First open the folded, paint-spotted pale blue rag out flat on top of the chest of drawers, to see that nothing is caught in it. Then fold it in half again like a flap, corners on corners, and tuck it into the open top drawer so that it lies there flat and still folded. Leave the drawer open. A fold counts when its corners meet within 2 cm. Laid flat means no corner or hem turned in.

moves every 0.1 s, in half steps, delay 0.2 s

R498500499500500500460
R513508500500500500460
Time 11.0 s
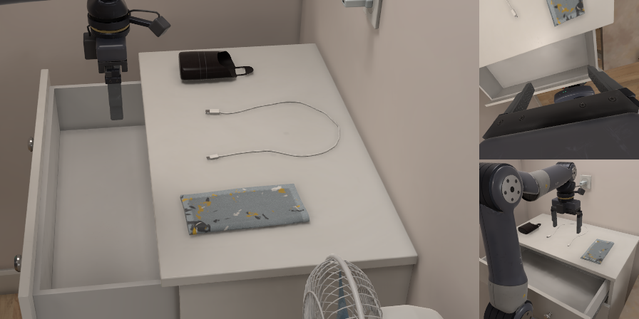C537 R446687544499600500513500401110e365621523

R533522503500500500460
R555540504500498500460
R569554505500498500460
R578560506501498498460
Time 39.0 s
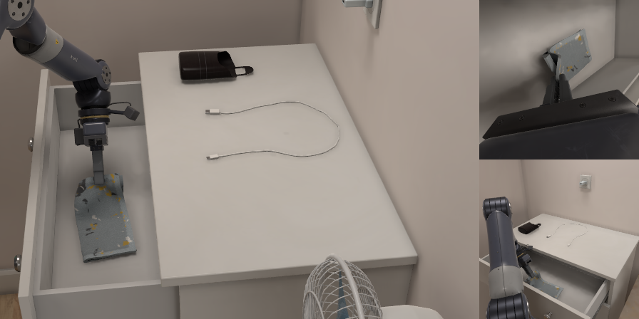C537 R425773594508581441511441420005e393659583

R498506503
hold
hold
R499508512501500498500
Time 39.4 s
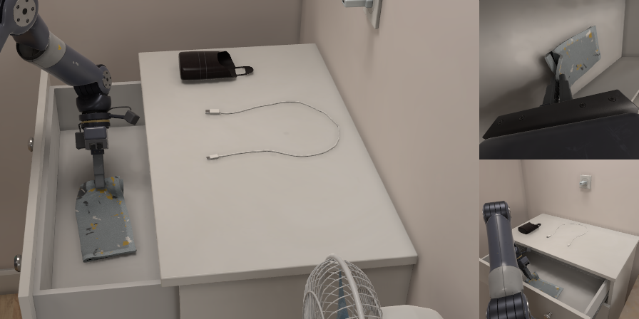C537 R425776596508581442511441420005e393662585

R496518525503500500500
R494524528504500501500
R495522526504500501500
R497514518
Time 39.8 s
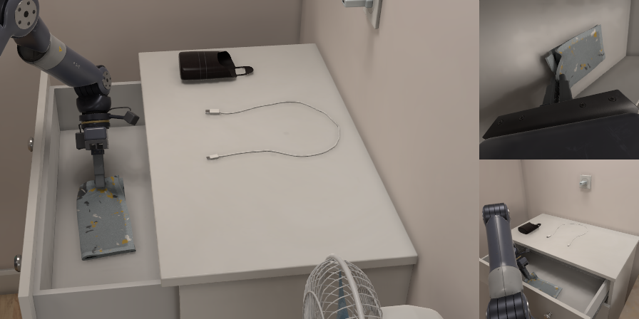C537 R424780600508582443511443419005e393665587

R498502506502500501521
R498498499
hold
hold
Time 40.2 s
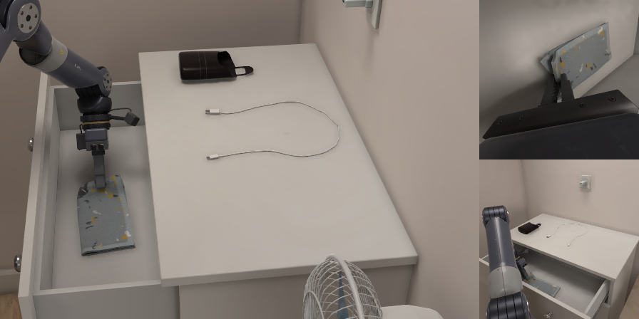C537 R424781603507583445511444418019e393667589

R500496500
R496478515
R494456531503500500540
R494432528513500500540
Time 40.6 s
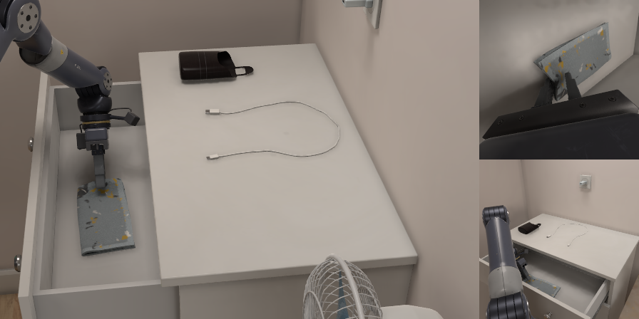C537 R424780604507583444511444418026e392666589

R497414518525500504540
R497404510532500504540
R498398513534500505540
R496396515534500505540
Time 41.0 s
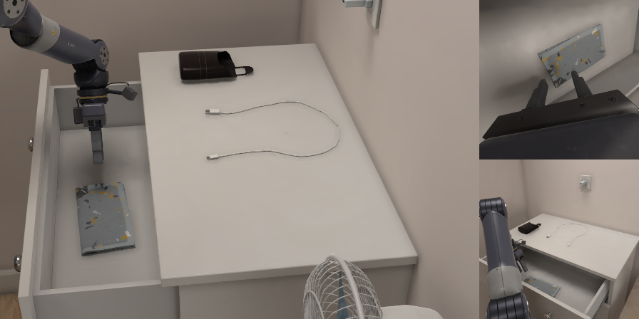C537 R423763609506591458512458410058e388652579

R498398513534500505540
R496396512536500505534
R496400512534500505500
R496416509528500503500
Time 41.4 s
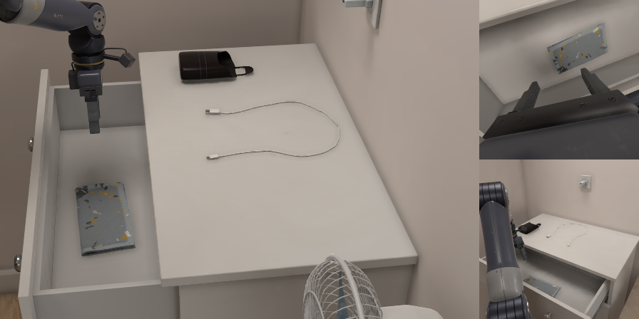C537 R423740613503599484513484402094e381636563

R498440509520500503500
R499466504513500502500
R500488500
hold
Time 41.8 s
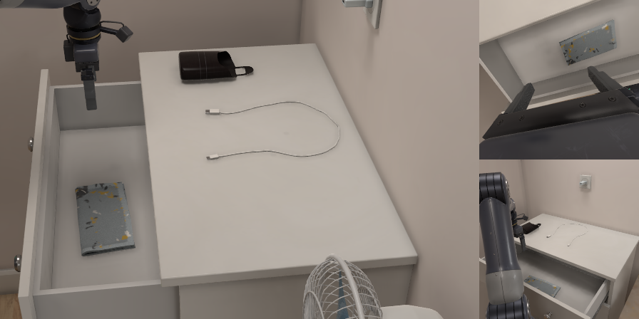C537 R422727615500600500514500401110e377630553

hold
hold
hold
R500500497
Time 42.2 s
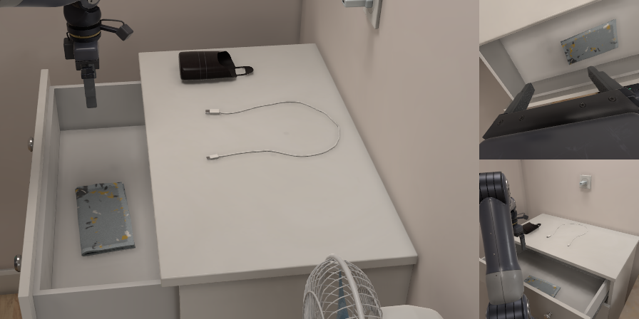C537 R422726615500600500513500401110e377630553

hold
R500500497
hold
hold
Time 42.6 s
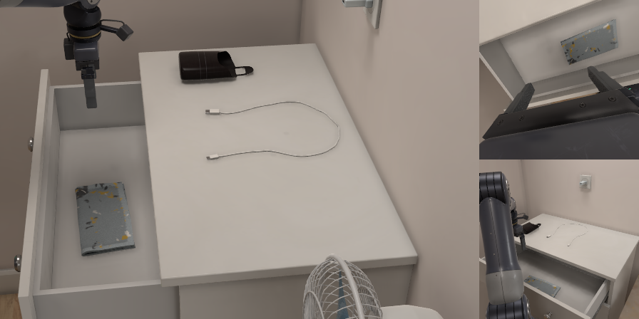C537 R422727615500600500513500401110e377630553

done
